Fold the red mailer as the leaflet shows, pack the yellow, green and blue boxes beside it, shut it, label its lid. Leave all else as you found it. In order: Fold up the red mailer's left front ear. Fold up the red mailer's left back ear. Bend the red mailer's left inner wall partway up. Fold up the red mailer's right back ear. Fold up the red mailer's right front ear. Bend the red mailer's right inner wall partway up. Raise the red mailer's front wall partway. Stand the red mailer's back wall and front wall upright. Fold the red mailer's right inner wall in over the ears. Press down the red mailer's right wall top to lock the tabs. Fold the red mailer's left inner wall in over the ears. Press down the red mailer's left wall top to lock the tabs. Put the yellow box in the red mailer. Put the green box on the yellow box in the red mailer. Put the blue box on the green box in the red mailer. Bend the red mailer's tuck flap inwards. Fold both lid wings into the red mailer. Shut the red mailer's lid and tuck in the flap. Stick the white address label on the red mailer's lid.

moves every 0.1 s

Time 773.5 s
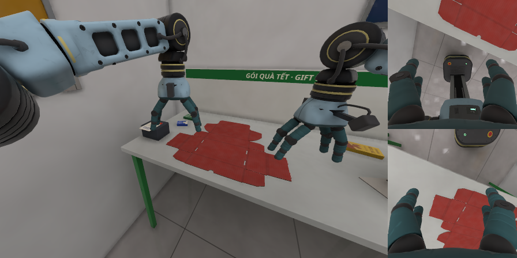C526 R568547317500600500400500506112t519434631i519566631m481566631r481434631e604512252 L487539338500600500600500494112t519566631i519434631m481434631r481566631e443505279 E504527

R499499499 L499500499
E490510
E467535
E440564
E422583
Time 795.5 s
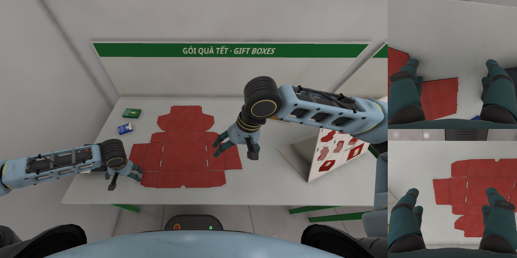C551 R535597306500600500400500499112t519434631i519566631m481566631r481434631e608550285 L423645300476597500403476500112t519566631i519434631m481434631r481566631e378563259 E500552

L523499516m500499500
L523500516
L522500515
L519500513
L515500509m500499499
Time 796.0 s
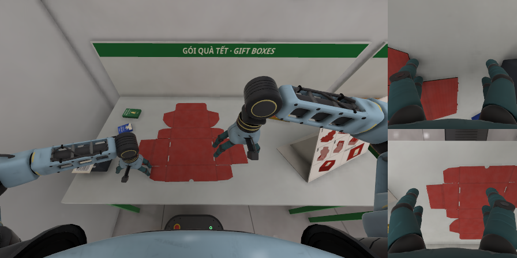C551 R535597306500600500400500499112t519434631i519566631m481566631r481434631e608550285 L432645307476597500403476500112t519566631i519434631m481434632r481566631e383567268 E500552

hold
L504500502
hold
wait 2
R491509508 Lm500499500
R480519518
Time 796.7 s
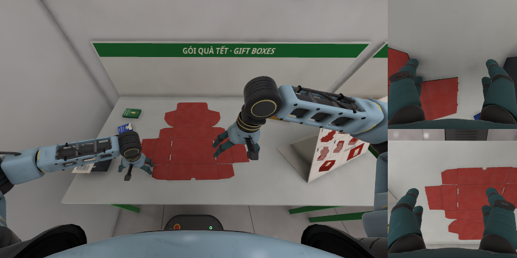C551 R535597306500600500400500499112t519434631i519566631m481566631r481434631e608550286 L433645308476597500403476500112t519566631i519434631m481434631r481566631e384568270 E500552

R467532530
R459540539500499500500
R453546543
R451548545
R450550545
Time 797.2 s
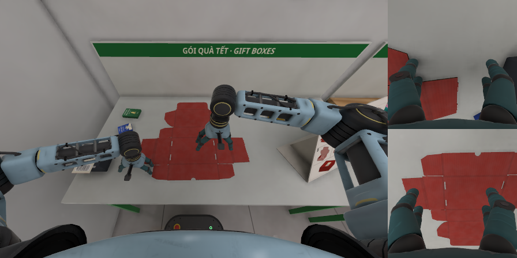C551 R520611320501600498400501498112t519434631i519566631m481566631r481434631e590557298 L433645308476597500403476500112t519566631i519433631m481434631r481566631e384568270 E500552

R453552543
R464558533502499501500 L499499496500499500500
R476562521 L498498494500498500500i500501500
R489557510e478523499 L497498494
R496547503 L497499496m500501500
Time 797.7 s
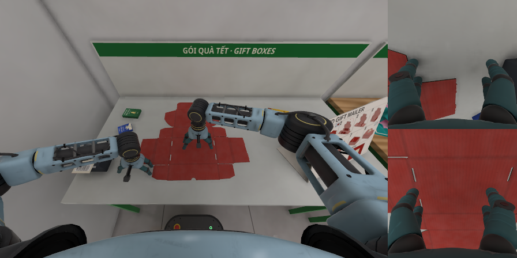C551 R504637334501600498400501498112t519434631i519566631m481566631r481434631e572568302 L433645306476597500403476498112t519566631i519434631m481433631r481566631e384567268 E500552

R500535501 L498501498
R501528500 L499502499
R501523500 L500502499
R501520499 L500502499
R500513499
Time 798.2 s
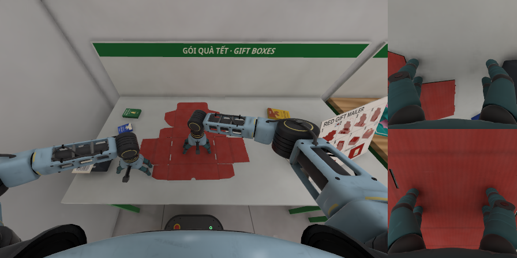C551 R504649335500600500400500498112t519433631i519566631m481566631r481433631e569573301 L432646306477597500403477498112t519566631i519434631m481434631r481566631e383567268 E500552

hold
R501510499 Li500500501
hold
Rt500502501r500502501
hold
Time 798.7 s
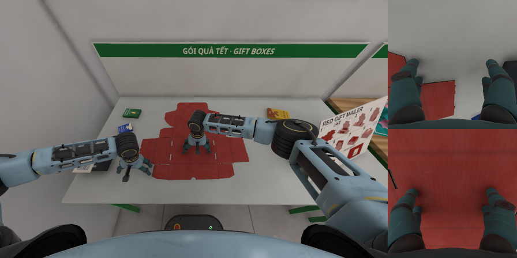C551 R504649336500600500400500498112t519433631i519566631m481566631r481433630e569573302 L432646307477597500403477498112t519566631i519434631m481434631r481566631e383567269 E500552

L503502500
Rt500503501r500503501 L506502500
L509502501
L510502501i500498499
L508502501
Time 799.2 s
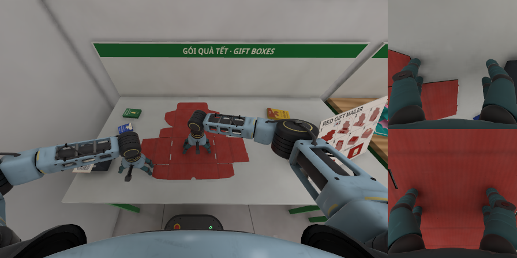C551 R504649336500600500400500498112t519433631i519566631m481566631r481433630e569573302 L434646307477597500403477498112t519566631i519437633m481435631r481566631e384568270 E500552

L506501500i500496498
Rt500503502r500503502 L504500500m500497499
Rr500504502 Li500494497m500496499
Rt500504502 L502499500i500493497m500494498
L502498500i500492497
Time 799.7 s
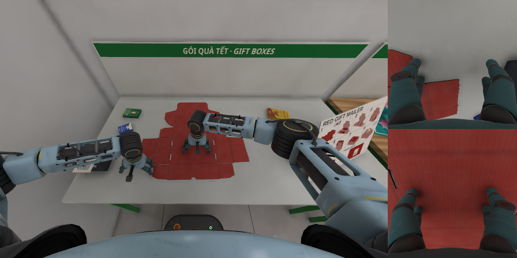C551 R504649336500600500400500498112t519433631i519566631m481566631r481433631e569573302 L435645307476597500403476498112t519566631i519437632m481437632r481566631e385568271 E500552

L503495500i500492497m500493498
Rt500504501 L503492500i500491496
Rr500505502 L503489501500500496500m500493497
L504487501500500491500i500491496m500492497
Rt500505502 L506485501500500487500i500490496m500492496
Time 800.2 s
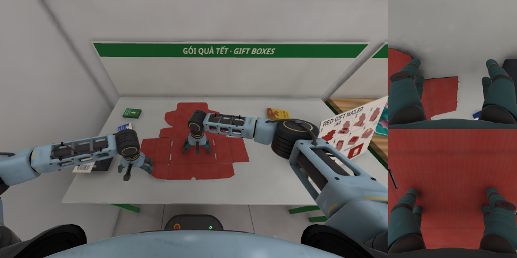C551 R504649336500600500400500497112t519433631i519566631m481566631r481433631e569573302 L435642307481598500402481498112t519566631i519437632m481437633r481566631e384567270 E500552

Ri500500501 L511482500500500485500m500491496
L518481500500500484500i500489496
L525482501500500484500i500488495m500489495
L534487501501500484500m500488495e500495501
Ri500499500m500500501r500506502 L542493501501500486500i500486494m500487494
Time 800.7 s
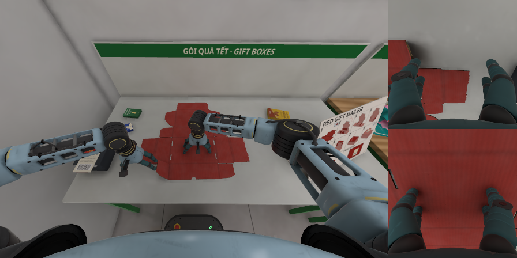C551 R504649337500600500400500497112t519433631i519567632m481566631r481433631e570573302 L443634308504600501400504498112t519566631i519434631m481435631r481566631e381563265 E500552

L548502501500500491500i500486494m500487494
L550509501500500498500
L547514501500500502500i500499500m500500501
L542519501500500504500i500503501m500504502
Ri500498501m500498501 L533523500500500504500i500505502m500508504
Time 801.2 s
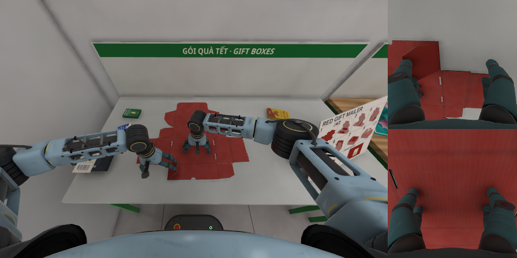C551 R504649336500600500400500497112t519434631i519567631m481567631r481434631e569573302 L462639308507600500400507498112t519566631i519425627m481425627r481566631e388569276 E500552

Ri500497501m500498500 L524525500500500504500i500506503m500509504
Rm500497500 L514521500i500507503m500509504
L507514500i500507503m500510504
L497500500i500508503m500511504
Ri500496501m500497501 L488484500500500498500m500510504
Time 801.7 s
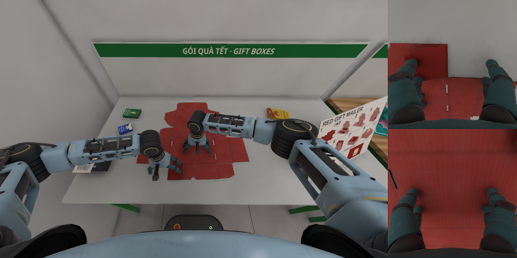C551 R504649336500600500400500497112t519434631i519567631m481567630r481434631e568573301 L466644308504600500400504498112t519566631i519433630m481435631r481566631e395574281 E500552

L479467500500500499500i500503501
L470455499500500503500i500500501m500501501
L468456508500501508500m500497499
Ri500496502m500497502 L470468522500500511500m500496498
L470480541499500513500m500496498e508486515
